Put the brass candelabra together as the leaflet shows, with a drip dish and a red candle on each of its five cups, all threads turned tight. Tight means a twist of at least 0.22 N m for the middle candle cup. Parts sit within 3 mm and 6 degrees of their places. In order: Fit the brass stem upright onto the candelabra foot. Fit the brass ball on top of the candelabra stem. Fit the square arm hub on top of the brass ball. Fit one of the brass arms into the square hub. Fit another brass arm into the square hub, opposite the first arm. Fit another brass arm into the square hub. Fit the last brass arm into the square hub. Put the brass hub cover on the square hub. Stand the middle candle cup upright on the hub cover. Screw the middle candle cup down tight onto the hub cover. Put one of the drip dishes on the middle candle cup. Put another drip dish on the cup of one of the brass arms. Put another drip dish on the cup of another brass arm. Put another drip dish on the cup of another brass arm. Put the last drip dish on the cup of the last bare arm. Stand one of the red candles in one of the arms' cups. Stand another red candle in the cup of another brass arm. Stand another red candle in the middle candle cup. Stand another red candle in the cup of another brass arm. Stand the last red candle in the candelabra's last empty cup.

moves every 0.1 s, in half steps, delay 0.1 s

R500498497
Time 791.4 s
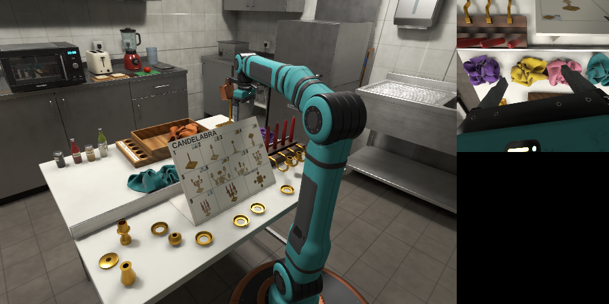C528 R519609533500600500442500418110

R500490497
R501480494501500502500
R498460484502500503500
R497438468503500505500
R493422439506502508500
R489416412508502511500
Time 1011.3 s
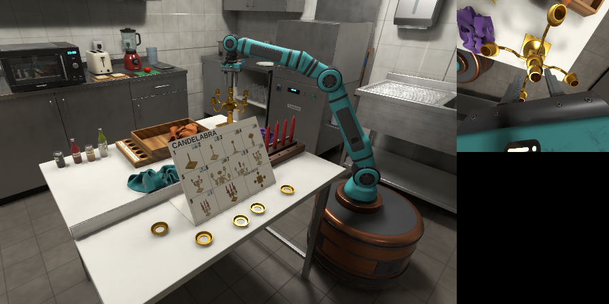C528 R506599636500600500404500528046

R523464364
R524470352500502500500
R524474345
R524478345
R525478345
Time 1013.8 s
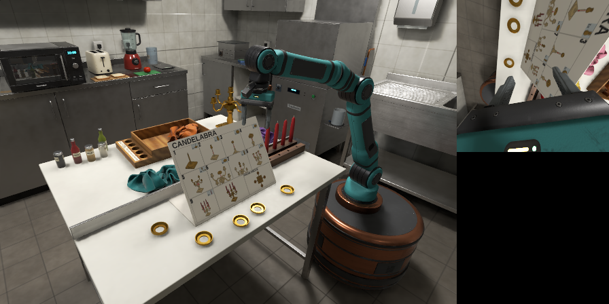C528 R528598476500600500406500533078

R519602385
R517614398
R514626414
R512636428497502499500
R510644443
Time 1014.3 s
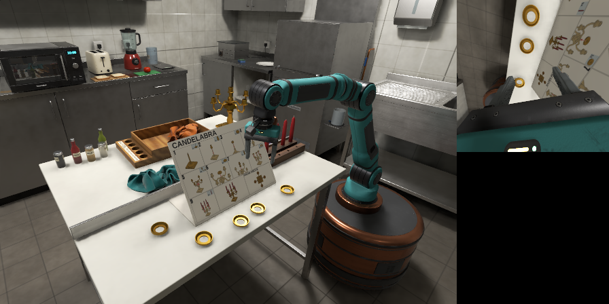C528 R531622453500600501406500534078

R509646461
R507636474
R505620485
R504590492
R504560499
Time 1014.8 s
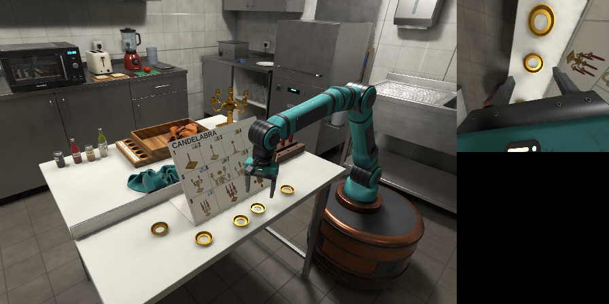C528 R532651445501600500406500534078

R504530500
R503510501
hold
hold
hold
R501508502
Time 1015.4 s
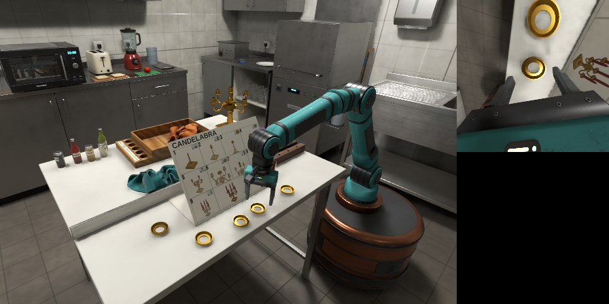C528 R532657445500600500406500534078

R499520503
R499534503
R500540500
R503540501
R503532501
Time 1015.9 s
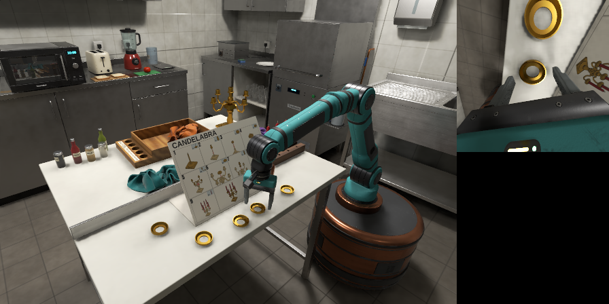C528 R531663446501600500406501534078

R503520501
hold
hold
hold
R502496499501500502460
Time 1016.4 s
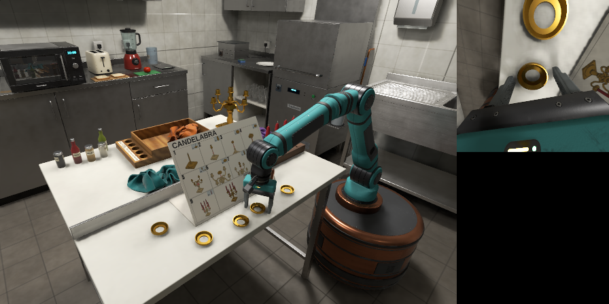C528 R531667446500600500406500534078

R502496499501500502460
R502496499501500502460
R503496501500500500460
R503496501500500500490
R503496501500500500490
R502490499500500500490
R502480499
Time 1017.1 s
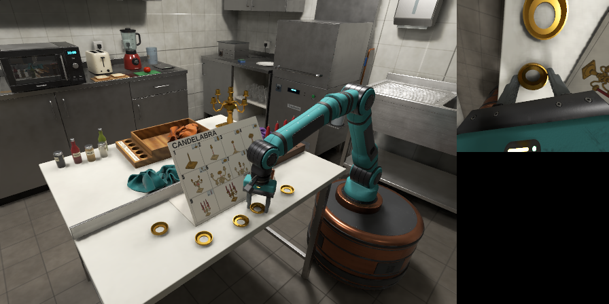C528 R531667446500600500406500534057

R503464501
R503450501
R503444501
R502448499
R503464501
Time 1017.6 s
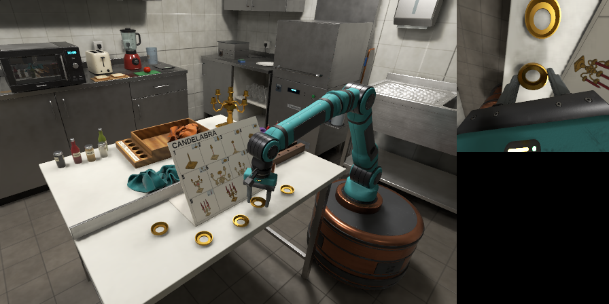C528 R531659446500600500406500534057

R502478499
hold
hold
hold
R503484501
R503468501
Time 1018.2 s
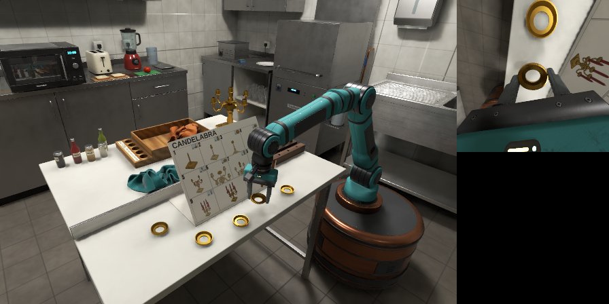C528 R531655445500600500406500534057

R502436506
R501406508
R501376519
R500358528
R497352544
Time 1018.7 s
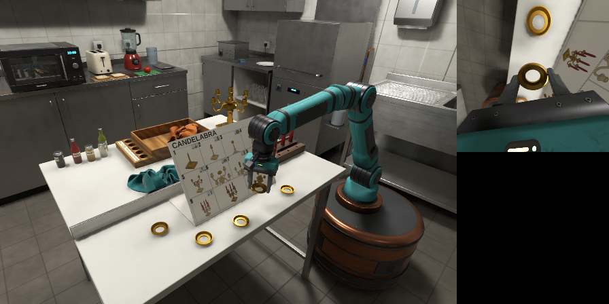C528 R531642447500600500406500534057

R496352559
R494360577
R493368590
R490380606
R488392617
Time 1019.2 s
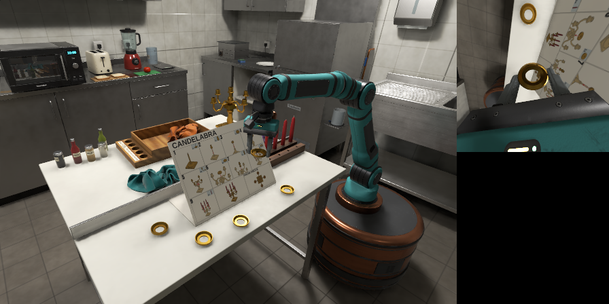C528 R530612460500600500406500534057

R485406629
R485420638
R485434644
R484444649
R485452652
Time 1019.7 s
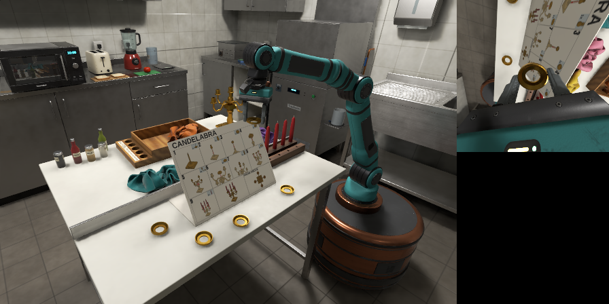C528 R526593487500600500406500534057

R482462654
R482470656
R482478656
R483484657
R483488657
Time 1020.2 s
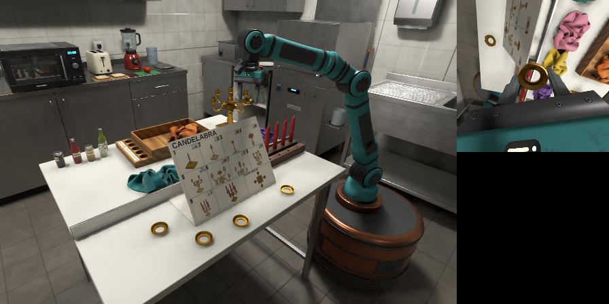C528 R522586519500600499406500534057

R482494660
R482498660
R482500660
R481502658
R481502658
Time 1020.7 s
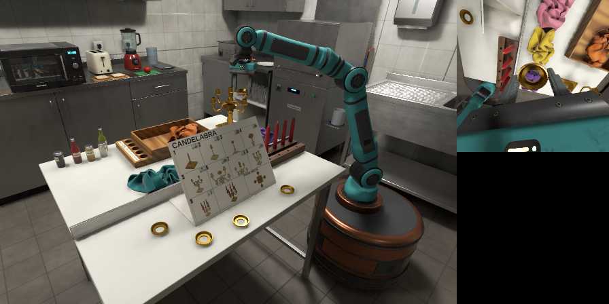C528 R517585553500600499406500534057

R481504658
R482506660
R482508660
R481510658
R481510658
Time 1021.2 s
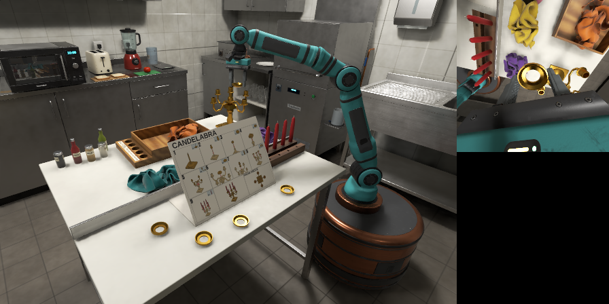C528 R513586586500600499406500534057

R481514658
R481518658
R482524656
R483530651
R485540633
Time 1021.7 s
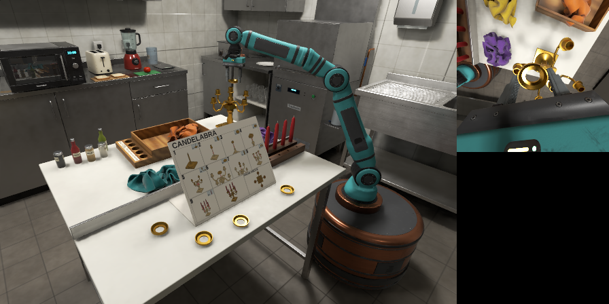C528 R508590620500600500406500534057

R489546609
R494546570
R499538537
R502524512
hold
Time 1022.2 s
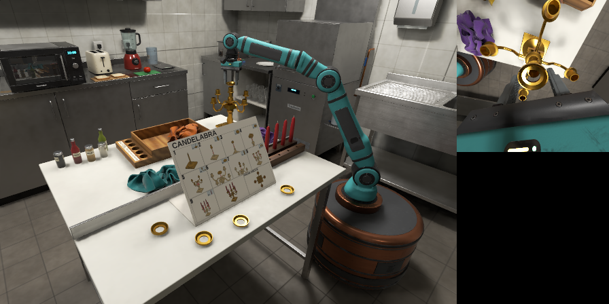C528 R505599640500600500406500534057

R503500501
hold
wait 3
R502500499
R502502499
R504506499
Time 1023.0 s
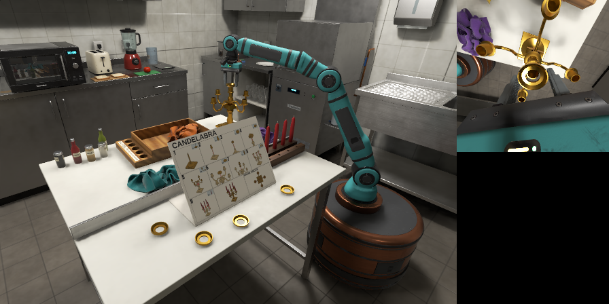C528 R505601641500600500406500534057

R504508500
R504510500
R503510501
R502510499
R502508499
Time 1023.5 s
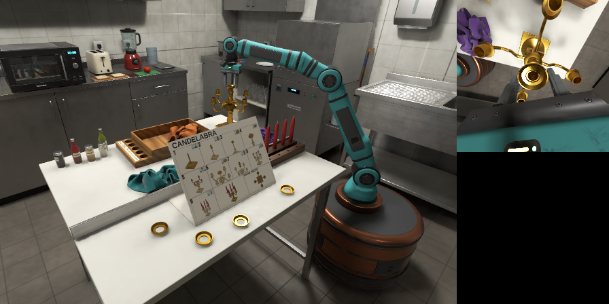C528 R505603641500600500406500534057

R504508500
R504510500
R504510500
R503510501
R503510501
